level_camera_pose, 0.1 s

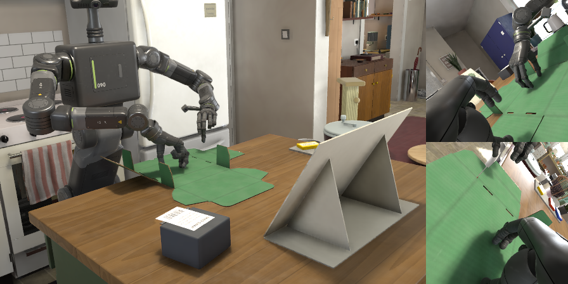R -157 503 1436, 13 98 -13, 77 -2 63, 55, tips 15 12 125, 23 81 125, 6 81 125, -10 40 66, -22 39 60. L -59 454 1653, -3 76 -65, 5 65 76, 55, tips 15 -12 124, 23 -81 125, 6 -82 125, -10 -40 66, -21 -39 60. Base. Camera 521, -1 28 96, 100 4 0
R461626609513598487577498563055t500500500i500500500m500500500r500500500l500500500 L485613663497576435505565576055t500500500i500500500m500500500r500500500l500500500 B500500500

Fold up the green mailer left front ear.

R461629609514598489577496564040t500504500 L482619669496576435504565576055
